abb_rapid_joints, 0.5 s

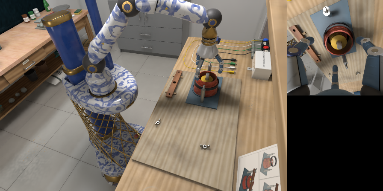R joints -44 35 -10 75 7 70 63, 487 332 994, 0 1 -100, 87 -50 0, 118, tips 0 -68 147, 58 34 148, -58 33 147. Torso joints 506. Base. Camera 814 -357 1572, -54 46 -70, 73 68 -12
MoveAbsJ [-44.2,35.0,-10.3,75.4,6.6,69.6,63.3], vmax, fine, tool0;
g_MoveTo 118.4;
Set_thumb [0.0,-67.6,146.9];
Set_index [58.4,33.6,147.6];
Set_middle [-57.7,33.2,147.4];
Set_torso [506.3];
Set_base [0.0,0.0,0.0];

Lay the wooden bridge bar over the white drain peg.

MoveAbsJ [-44.9,19.6,-3.5,100.9,1.3,59.6,38.1], vmax, fine, tool0;
g_MoveTo 94.0;
Set_thumb [0.0,-54.8,146.9];
Set_index [47.8,27.8,147.0];
Set_middle [-45.1,25.8,146.8];
